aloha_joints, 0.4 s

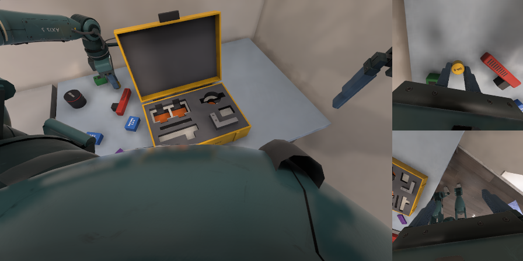R joints 112 50 -92 118 -70 97 -111, 374 -183 273, 0 0 -100, 0 -100 0, 110. L joints 96 74 -123 78 -82 64 -42, 425 532 24, 0 0 -100, -70 -71 0, 30. Torso joints 435. Base. Head 24 59. Camera 91 28 497, 47 21 -86, 41 -91 0
[1.682, 1.288, -2.146, 1.366, -1.440, 1.121, -0.737, 0.28, 1.959, 0.873, -1.605, 2.059, -1.226, 1.686, -1.940, 1.00, 0.435, 0.000, 0.000, 0.000, 0.420, 1.029]

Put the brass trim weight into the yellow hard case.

[1.699, 1.298, -2.139, 1.378, -1.448, 1.142, -0.733, 0.16, 1.959, 0.874, -1.604, 2.060, -1.226, 1.686, -1.939, 1.00, 0.435, 0.000, 0.000, 0.000, 0.419, 1.029]
